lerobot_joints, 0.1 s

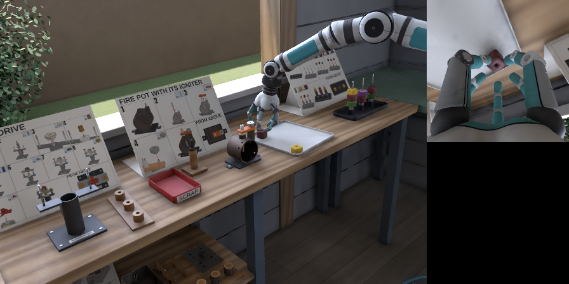R joints 1 68 51 0 46 6, 837 -11 61, 24 0 -97, 96 -12 24, 50, tips 0 -33 146, 32 -11 146, 19 27 147, -19 27 146, -32 -11 147. Torso joints 731. Base. Camera 47 1325 665, 57 -72 -40, -80 -59 -7
{"j1.pos": 0.9, "j2.pos": 68.2, "j3.pos": 51.5, "j4.pos": 0.2, "j5.pos": 46.1, "j6.pos": 5.6, "grip.pos": 32, "thumb_x.pos": 0.0, "thumb_y.pos": -33.3, "thumb_z.pos": 146.4, "index_x.pos": 31.5, "index_y.pos": -10.7, "index_z.pos": 146.3, "middle_x.pos": 19.4, "middle_y.pos": 26.9, "middle_z.pos": 146.6, "ring_x.pos": -19.1, "ring_y.pos": 26.8, "ring_z.pos": 146.3, "little_x.pos": -31.8, "little_y.pos": -10.6, "little_z.pos": 146.6, "t1.pos": 730.7, "forward.pos": 0.0, "left.pos": 0.0, "turn_left.pos": 0.0}

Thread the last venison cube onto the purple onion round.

{"j1.pos": 0.9, "j2.pos": 68.8, "j3.pos": 51.2, "j4.pos": 0.2, "j5.pos": 45.6, "j6.pos": 5.6, "grip.pos": 32, "thumb_x.pos": 0.0, "thumb_y.pos": -33.7, "thumb_z.pos": 146.4, "index_x.pos": 32.2, "index_y.pos": -10.8, "index_z.pos": 146.4, "middle_x.pos": 19.6, "middle_y.pos": 27.4, "middle_z.pos": 146.7, "ring_x.pos": -19.1, "ring_y.pos": 26.7, "ring_z.pos": 146.3, "little_x.pos": -32.0, "little_y.pos": -10.5, "little_z.pos": 146.7, "t1.pos": 730.7, "forward.pos": 0.1, "left.pos": 0.0, "turn_left.pos": 0.0}
